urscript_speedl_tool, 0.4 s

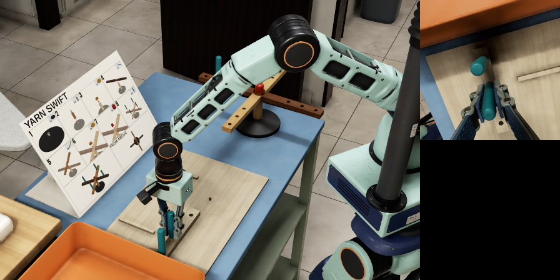R -88 1130 1071, 1 100 0, -89 1 46, 16. Base. Camera 1191, 0 62 79, 100 -1 0

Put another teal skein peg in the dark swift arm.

speedl(in_tool([-0.132, -0.030, -0.138, 0.00, 0.00, 0.00]), a=5)
rq_move(255)
set_base([0.000, 0.000, 0.000])
